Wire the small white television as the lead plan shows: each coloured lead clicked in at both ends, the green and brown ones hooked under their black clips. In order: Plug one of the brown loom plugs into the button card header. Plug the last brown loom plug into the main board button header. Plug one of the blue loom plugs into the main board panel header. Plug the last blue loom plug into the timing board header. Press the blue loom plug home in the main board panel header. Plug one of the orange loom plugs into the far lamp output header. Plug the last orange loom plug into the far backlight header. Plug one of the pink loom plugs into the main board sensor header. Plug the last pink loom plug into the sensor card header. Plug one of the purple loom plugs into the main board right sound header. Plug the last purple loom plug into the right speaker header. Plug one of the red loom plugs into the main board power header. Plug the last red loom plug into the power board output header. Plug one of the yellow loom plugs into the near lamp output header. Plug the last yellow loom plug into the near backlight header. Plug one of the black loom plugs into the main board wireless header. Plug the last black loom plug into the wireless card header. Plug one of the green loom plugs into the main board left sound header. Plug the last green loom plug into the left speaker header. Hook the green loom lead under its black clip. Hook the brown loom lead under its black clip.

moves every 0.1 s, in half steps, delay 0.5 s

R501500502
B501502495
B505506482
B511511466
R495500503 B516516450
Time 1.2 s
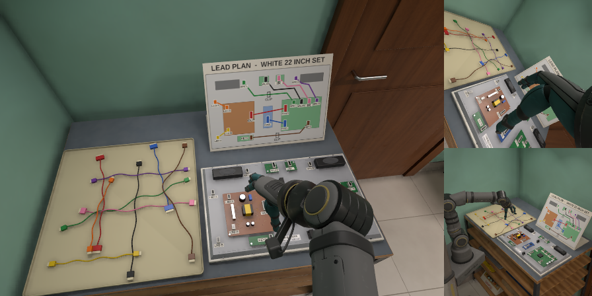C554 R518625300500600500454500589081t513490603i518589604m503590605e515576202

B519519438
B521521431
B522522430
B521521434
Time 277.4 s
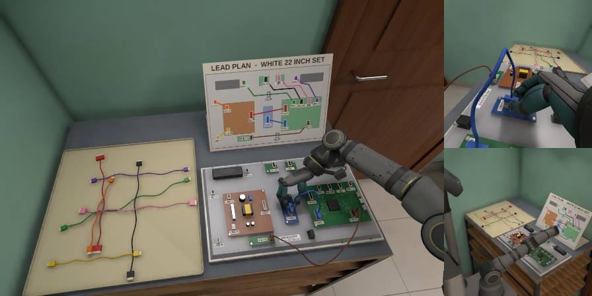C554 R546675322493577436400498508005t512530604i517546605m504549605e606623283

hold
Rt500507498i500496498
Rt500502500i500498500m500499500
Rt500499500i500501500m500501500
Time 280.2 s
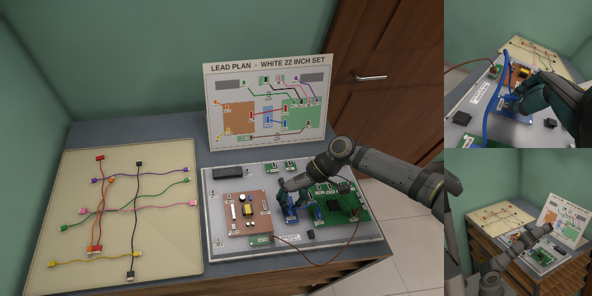C554 R546674320497593463400500509010t512528604i517550605m504551605e610607274

hold
hold
hold
hold
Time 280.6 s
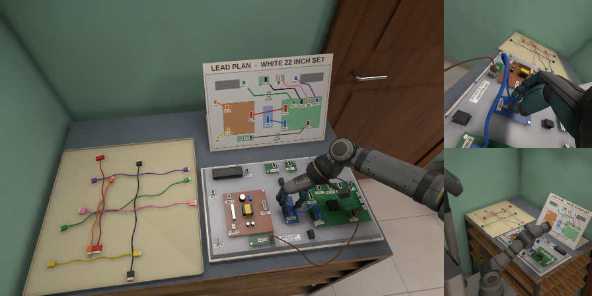C554 R546674320498594467400501509012t512527604i517552605m504552605e610605272

hold
R501500497509496499500
R500500496518492498500
R500498493524488497500
R500500493527486498500
R500500493527486498500
R500500493527486498500
R500500493527486495500
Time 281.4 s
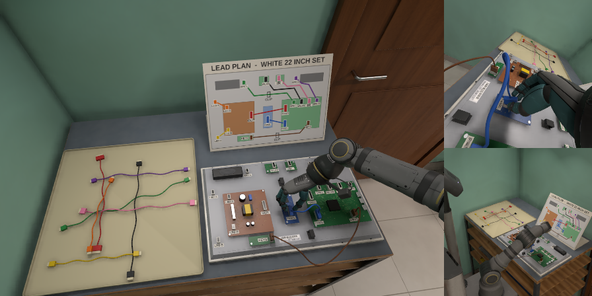C554 R546674320499595469400501508014t512526604i517553606m504552605e610605272

R500500493527486495500
R499500491527486495500
R500500493526488496500
R501500494518492498500
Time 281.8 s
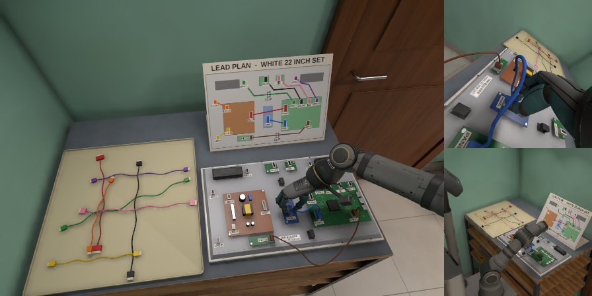C554 R546674319502599485400502499014t512526604i517553606m504552605e611600268

hold
R500498500503498501500
hold
hold
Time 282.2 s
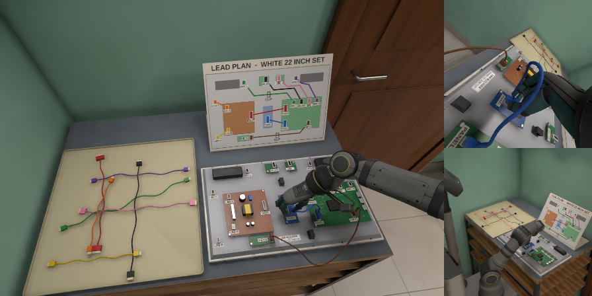C554 R546674319506600499400506493014t512526604i517553606m504552605e611597265

hold
Rt500503500i500497500m500498500
Rt500505500i500494500m500496500
Rm500496500
Rt500505500i500494500m500495500
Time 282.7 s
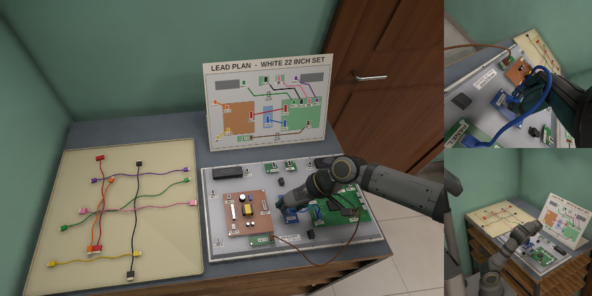C554 R546674318506600505401507491014t512526604i517553606m504552605e611595263

Rt500499500i500499499m500495500
Rt500501499i500497499m500499500
Rt501507498i500495498m500500499
Rt502513496i500493498m500499499
R502500499t502515495i500491497m500497498
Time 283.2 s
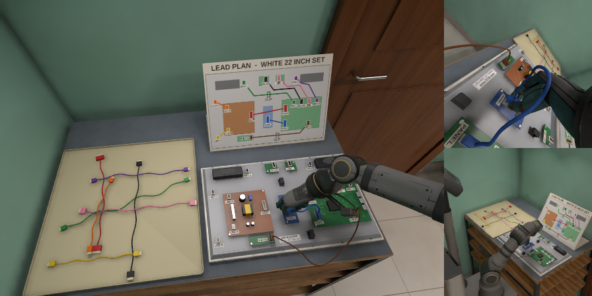C554 R546674318506600505401507491007t512529605i517549606m504549605e611595263

hold
hold
hold
hold
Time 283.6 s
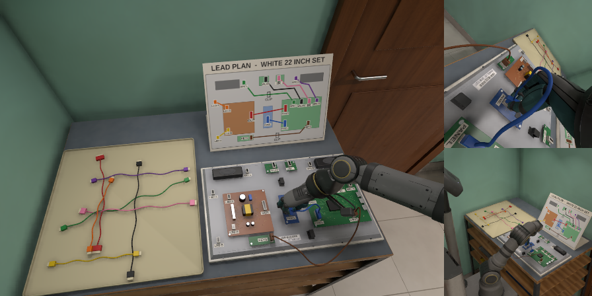C554 R546674318506600505401507491006t512528605i517547605m504548605e611595263

hold
hold
R501494497
R500490496
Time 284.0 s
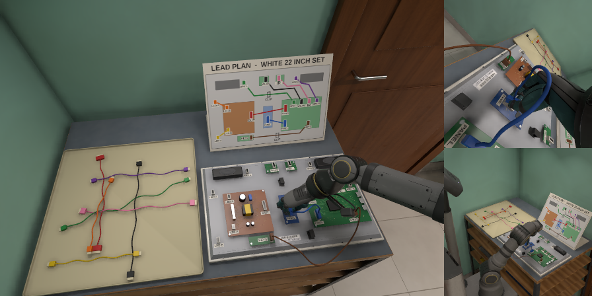C554 R546674318506600505401507491004t513530604i519547606m503548605e611595263

R501490497492500502500
R502492503482502504500
R504496510473502505500
R503500512466502507500
R503502512465502508500
R506502513463504509500
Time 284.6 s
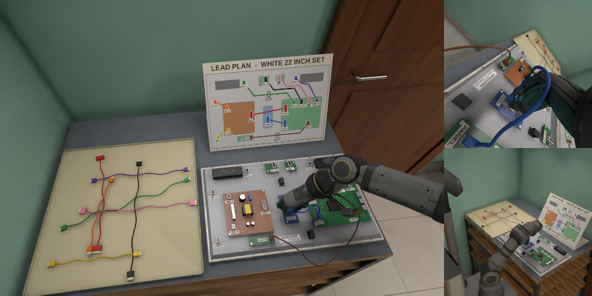C554 R546674318506600505401507491004t513530604i519547606m503548605e611595263

R506502513463504509500
R504502514462504507500
R504502514462504507500
R506502513465504508500
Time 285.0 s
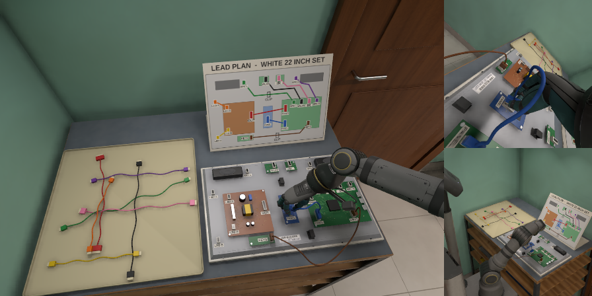C554 R546673318503599490400502491004t513530604i519547606m503548605e611600268

R504502507475502506500
R502500503486500504500
hold
hold
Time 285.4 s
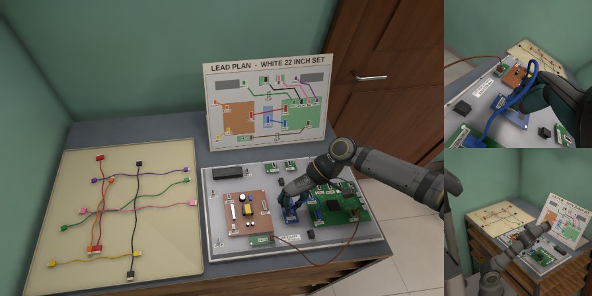C554 R546673320498596472400496493004t513530604i519547606m503548605e611606274

hold
Rt502515494i498488495m500495497
Rt503524490i498483492m501492496
Rt504528487i498480490m501490495
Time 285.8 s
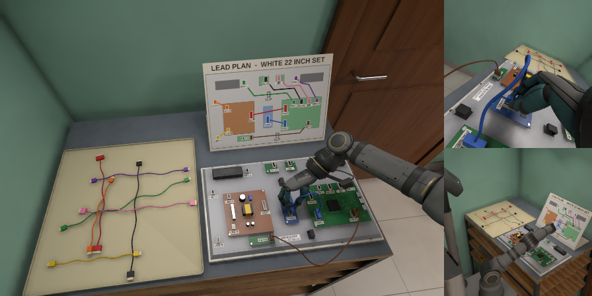C554 R546673321494590456400492495004t513530604i519547606m503548605e610614278

Rt504528486
Rm500491496
hold
hold
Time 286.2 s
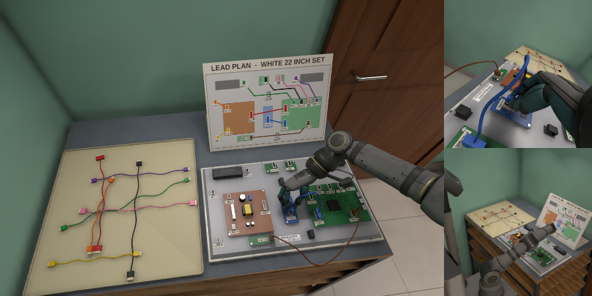C554 R546673321494590456400491495004t513531604i518547606m503548605e610614278

hold
hold
hold
R502502499499502503500
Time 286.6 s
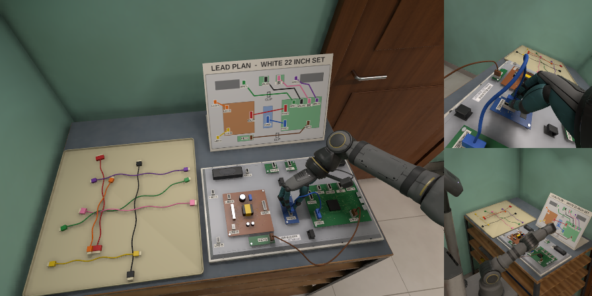C554 R546673321494590456400491495003t512532604i517547606m504548605e610614278

R503504498
R504502500499502503500
hold
R502502499
R502504499
R500506500
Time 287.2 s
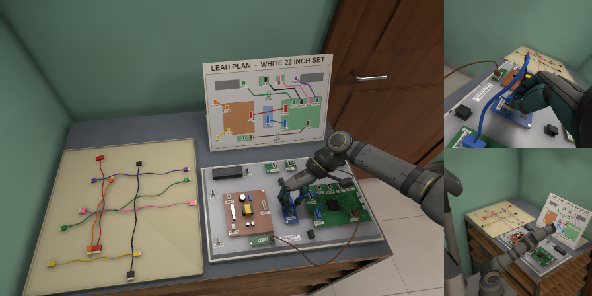C554 R546674321493590456401490496003t512532604i518547606m504548605e610614278

R500506500
R500508500
R502508499
R502510499
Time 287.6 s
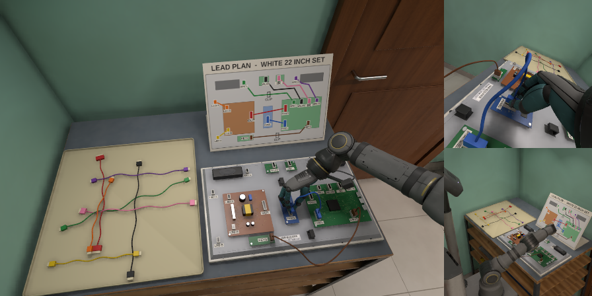C554 R547674321493590456401490496003t512532604i518547606m504548605e611614278

R502510499
hold
R500510500
hold
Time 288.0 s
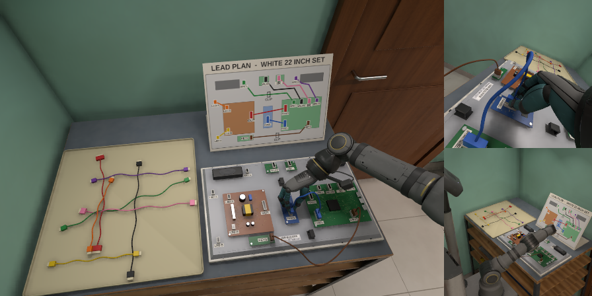C554 R547675321492589456401490496003t513532604i518547606m504548605e611614279

hold
hold
hold
hold
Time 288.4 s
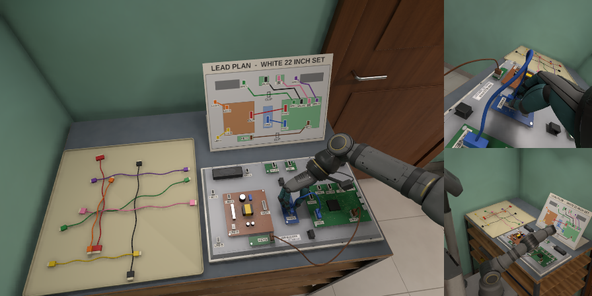C554 R547675321492590456401490496003t513532604i518547606m504548605e611615279

hold
R502510499t504529484i498477488m500489494
R502512499t504530484m500488494
R502514499i498476487
R502516499
R502518499
R502518499
R502514499
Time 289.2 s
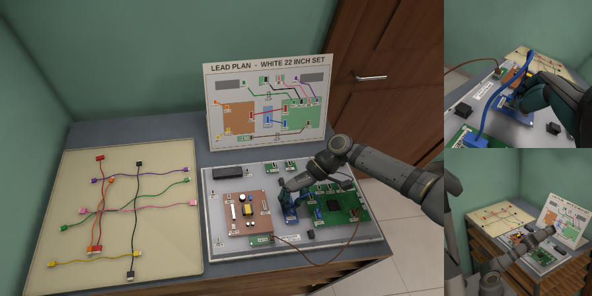C554 R547675321492590456401490496003t513532604i518547606m504548605e611615279

hold
hold
R500506500
R500500500
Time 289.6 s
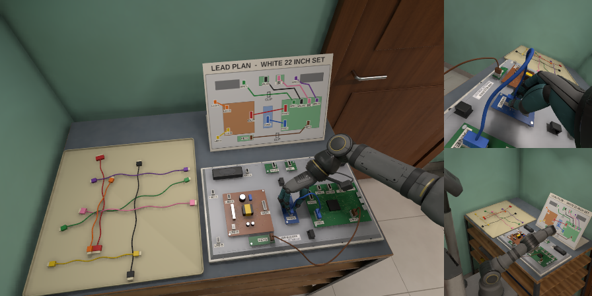C554 R547676321492589456401490496003t513532604i518547606m505547605e611615279

R498498501
R500496500
hold
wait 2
Rt505531483
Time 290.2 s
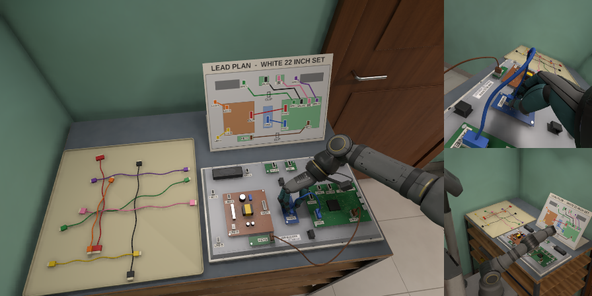C554 R547676321492589456401490496003t513532604i518547606m505547605e611615279

hold
hold
R500500500
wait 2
R498500501t502517493i499488495m499494497
Rt499500500i500499500m500499500
Rt500499500i500501500m500501500
Rt500499500i500502500m501502500
Rt500499500i500502500m501503500
Rt500499500i500503500m500503500
Rt500495499i500507499m500506500
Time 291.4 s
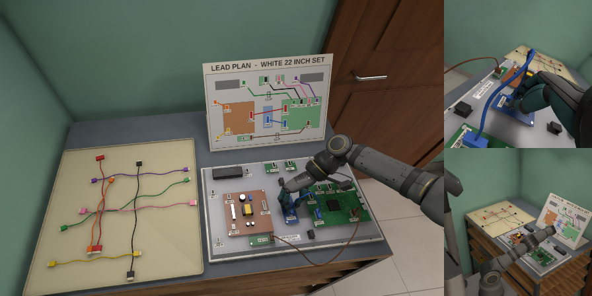C554 R546676321493589456401490496003t513531604i518546606m505547605e610615279

R502500499t500494499m499504500
Rt500496500i500505500m499503500
hold
Rm499501500
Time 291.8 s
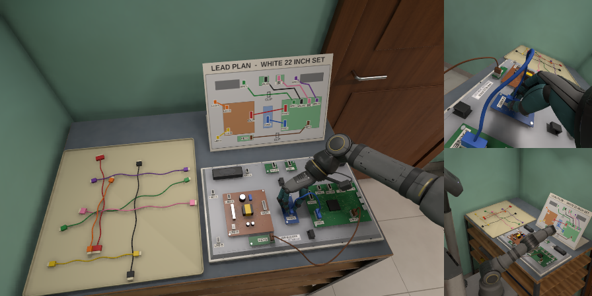C554 R546676321493589456401490496009t513528605i518549606m505550605e610615279

Rt500501500
hold
hold
hold
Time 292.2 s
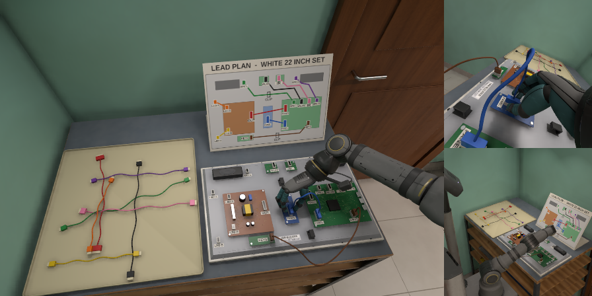C554 R546676321493589456401490496019t513523604i518555605m505554605e610615279

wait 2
R501490509
R502482518
R505474527
R510472531
R519470538
R527470540
R542476526498498497500
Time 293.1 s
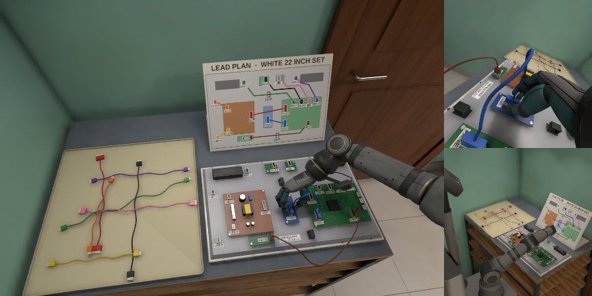C554 R546675321493590456401490496019t513523604i518556606m504555605e610615279

R555484506497494495500
R564492489494492494500
R565498479
R553506472495496496500
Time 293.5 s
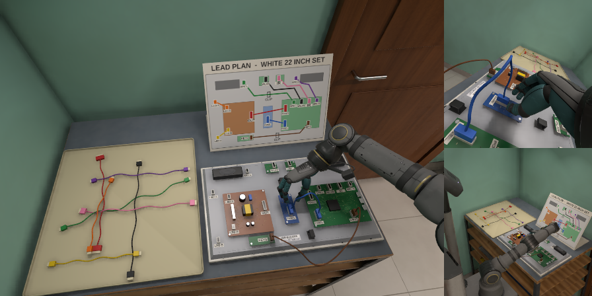C554 R549670328493589456401490496019t513523604i518556606m504555605e608619281

R541514468
R531520467
R525522468
R517516478
